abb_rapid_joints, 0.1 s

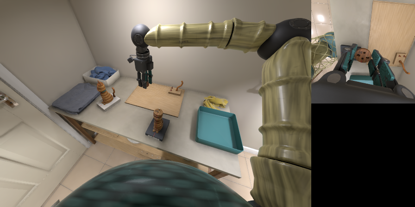R joints 114 21 83 105 112 86 20, 630 101 303, 1 0 -100, 88 -48 0, 43. Torso joints 607. Base. Head 4 46. Camera 130 5 656, 69 5 -72, 7 -100 0
MoveAbsJ [113.9,20.6,83.0,104.7,111.7,86.0,20.5], vmax, fine, tool0;
g_MoveTo 43.0;
Set_torso [607.1];
Set_base [0.0,0.0,0.0];
Set_head [4.0,46.5];

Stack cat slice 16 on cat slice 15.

MoveAbsJ [115.3,22.3,82.1,107.9,113.1,84.9,34.4], vmax, fine, tool0;
g_MoveTo 33.9;
Set_torso [608.7];
